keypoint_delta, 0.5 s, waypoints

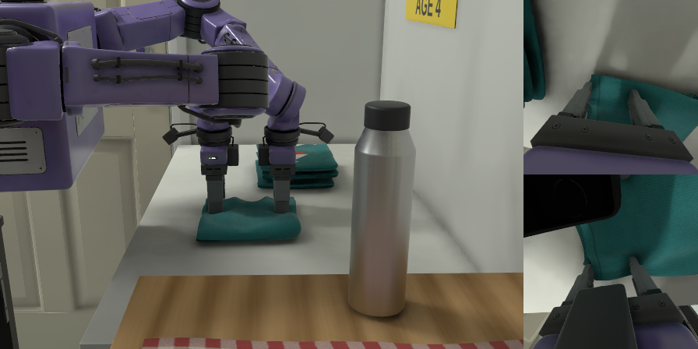R -92 400 1112, 1 100 7, 1 7 -100, 66. L 37 400 1114, -1 100 9, 1 9 -100, 66. Base. Camera 425, 0 30 95, 100 0 0

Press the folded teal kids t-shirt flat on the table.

R501473500499499497499499506 L500472500500501502500500502 B500500500
